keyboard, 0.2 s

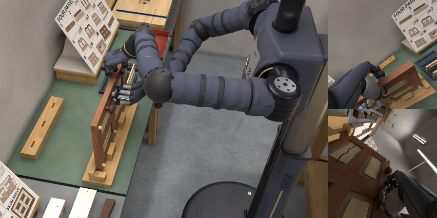R -133 1041 1105, -99 -1 11, -10 -17 -98, 4, tips 18 32 106, 18 58 108, 7 44 73, -10 40 66, -21 39 60. L -121 1022 1191, 0 100 0, 98 0 -18, 14, tips 16 -34 124, 24 -63 125, 6 -63 125, -10 -43 56, -22 -42 51. Camera 2125, 4 71 71, 100 -5 0

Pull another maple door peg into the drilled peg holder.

R> x4 thumb 0 2 -1 index 0 -1 -1 middle 0 0 -2 ring 0 0 -2 little 1 0 -2 L> x14
